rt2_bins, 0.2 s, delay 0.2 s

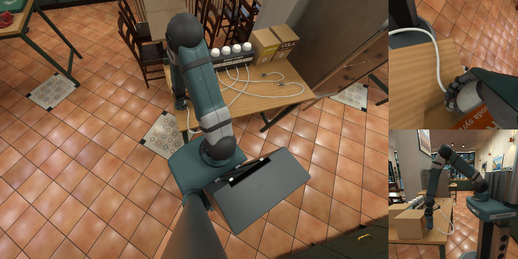R 474 -62 859, 23 -60 -77, -5 78 -63, 10, tips 17 35 123, 26 60 126, 7 61 125. Base. Camera -11 145 1643, 34 -20 -92, -50 -87 0

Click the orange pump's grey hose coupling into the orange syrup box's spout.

0 132 126 129 128 128 128 255 128 128 128 128 128 128 128 128 128 128 128 128
